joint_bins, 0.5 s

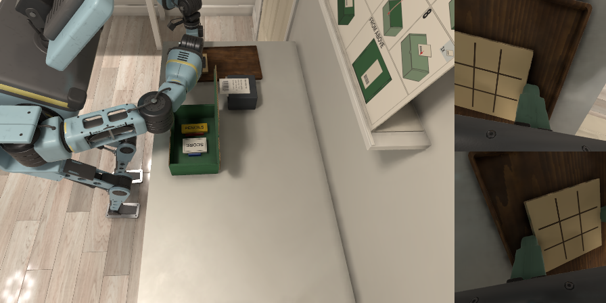R joints 119 -14 -90 63 -89 71 -105, 494 211 21, -1 31 -95, 0 95 31, 0. L joints 126 67 -98 108 -85 80 -138, 488 341 23, 0 -12 -99, -3 99 -12, 0. Torso joints 318. Base. Camera 554 -651 898, 5 48 -87, 100 -5 3

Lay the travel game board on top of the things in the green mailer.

139 128 136 130 134 137 130 1 148 128 125 128 140 140 129 1 126 128 128 128
